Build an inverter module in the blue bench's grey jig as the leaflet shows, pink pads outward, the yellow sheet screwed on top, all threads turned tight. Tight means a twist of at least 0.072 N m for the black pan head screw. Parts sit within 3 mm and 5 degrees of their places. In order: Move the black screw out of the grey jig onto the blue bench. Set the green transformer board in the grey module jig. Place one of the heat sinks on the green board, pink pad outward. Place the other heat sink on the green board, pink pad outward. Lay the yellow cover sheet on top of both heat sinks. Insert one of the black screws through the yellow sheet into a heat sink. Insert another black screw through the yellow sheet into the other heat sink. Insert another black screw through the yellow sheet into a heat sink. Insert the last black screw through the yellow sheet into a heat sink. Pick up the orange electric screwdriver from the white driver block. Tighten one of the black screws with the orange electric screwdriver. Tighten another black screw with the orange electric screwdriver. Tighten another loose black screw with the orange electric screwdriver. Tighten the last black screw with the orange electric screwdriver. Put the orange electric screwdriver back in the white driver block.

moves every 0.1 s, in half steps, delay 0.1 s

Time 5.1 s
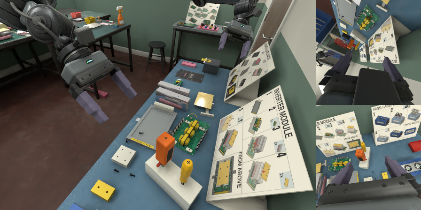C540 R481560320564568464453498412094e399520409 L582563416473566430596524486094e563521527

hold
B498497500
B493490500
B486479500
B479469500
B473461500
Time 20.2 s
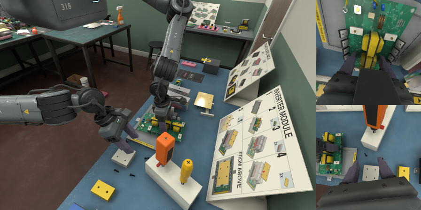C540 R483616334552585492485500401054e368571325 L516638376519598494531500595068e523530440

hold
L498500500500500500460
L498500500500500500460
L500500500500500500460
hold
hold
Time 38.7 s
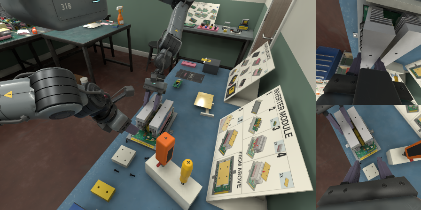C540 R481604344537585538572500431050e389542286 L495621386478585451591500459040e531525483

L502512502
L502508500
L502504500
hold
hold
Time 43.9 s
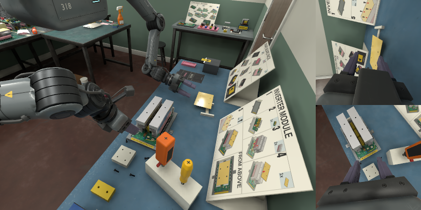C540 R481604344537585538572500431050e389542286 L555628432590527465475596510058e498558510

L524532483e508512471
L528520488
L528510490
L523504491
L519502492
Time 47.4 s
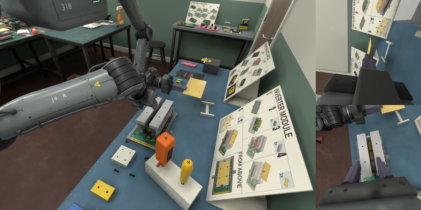C540 R496605376523582552591500459047e420556298 L539615420593500463500600501000e480571505

R502506502 L399494456498502500500e401530485
L401494453e398524480
L402496451500502498500e395520472
L402498445e392514466
L407498441500502500500e390508459
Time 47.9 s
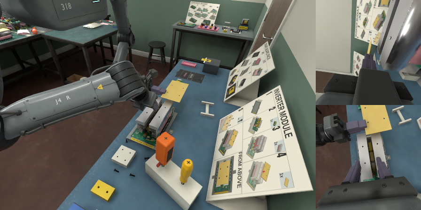C540 R496607377523582552591500460047e420557299 L511613408592500461500600500000e453579501

L412500436e406504449
L416502430500502500500e427502440
L425506424e431498430
L438512421498502500500e442496422
L464520435
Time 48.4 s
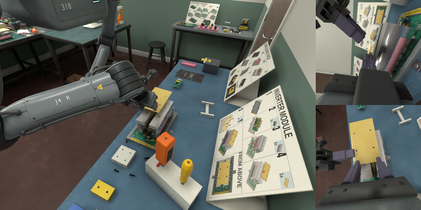C540 R496607377523582552591500459047e420557299 L488614389592500460500600500000e428580485

L492524457500502500500
L505516480
hold
hold
hold
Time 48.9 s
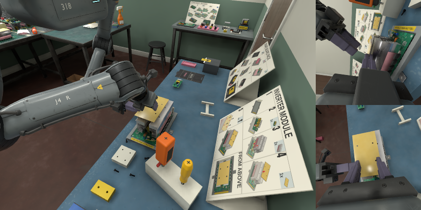C540 R496607377523582552591500459047e420557299 L486618381591500460500600500000e424580474

R498520500 L500506498
R496542501 L499512496
R496546501 L498512498
R498540502 L498510500
R502528500 L500506500
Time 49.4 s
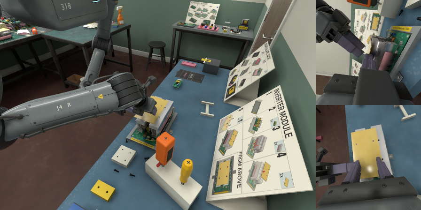C540 R495615377523582552591500460047e418559300 L485620381591500459500600500000e424580472

R500518500
hold
R500502498
hold
hold
L500502500500500500514
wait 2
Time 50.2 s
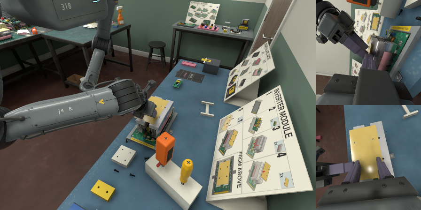C540 R495618377523582552591500460047e417560301 L485620381591500459500600500000e423580472

hold
hold
hold
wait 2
L489500505
L472500510
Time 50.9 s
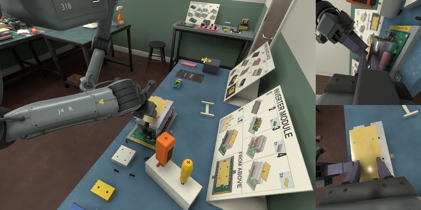C540 R495618377523582552591500460047e417560301 L485620381591500459500600500014e423580472

R502502498 L465498520500502502500
R508502497 L470496528497504504500
R515502494 L495494540492510511500
R517502494 L521486551485520520500
R517502496 L545480558479528534486e557482649
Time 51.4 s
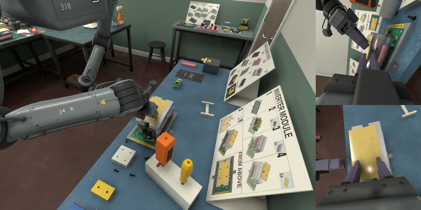C540 R497618376523582552591500460047e418560301 L480619388589504454493600496014e422579482

R515502496 L559478558473538549500e559458663
R513502496 L564472553472544559500e582440660
L564470549473544565500
R504502499 L564472547478542572500
L562474547484538575500e632404598
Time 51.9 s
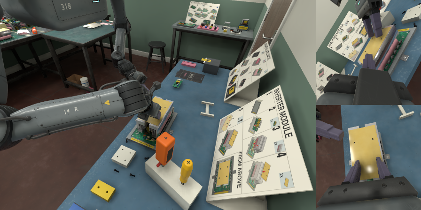C540 R500618375523582552591500460047e420560302 L496613403557528423441579486000e444567523

L560476546490536575500e610408569
L558476550498532576500e611412543
L564474553502528573500
R498502500500500500500 L567474555506524563500
L564474551507518551500
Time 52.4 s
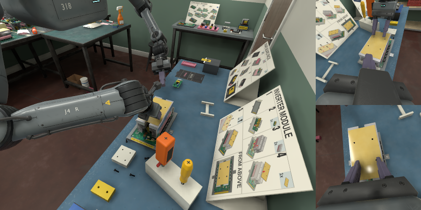C540 R500618375523582552591500459047e420560302 L512605416504547412403523507000e476542539

L551478539507510535500
L535486525504506519500
L517494510501504508500
L506498501
hold
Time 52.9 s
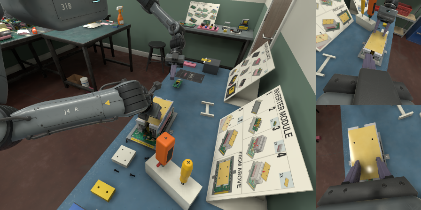C540 R500618375523582552591500459047e420560302 L522601424486550415401500516000e487536538

hold
L500500500
R500502500500502500500
R502502502500504500500
hold
hold
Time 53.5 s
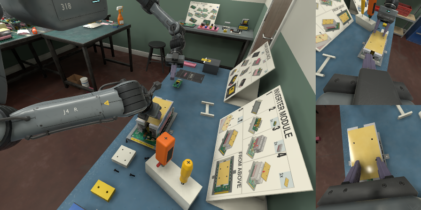C540 R500618375524582552591500458047e420560302 L522601424487550414401500516000e487537538

hold
R501504504500504500500
R501502504500506500500
hold
R501504504
hold
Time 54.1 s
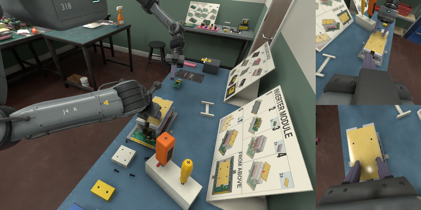C540 R501618375525582551590500456047e419560302 L522601424487550414401500516000e487537538

hold
R500482500500502502500
R499466496497504504500
R495470475495508507500
R488490452492516515475
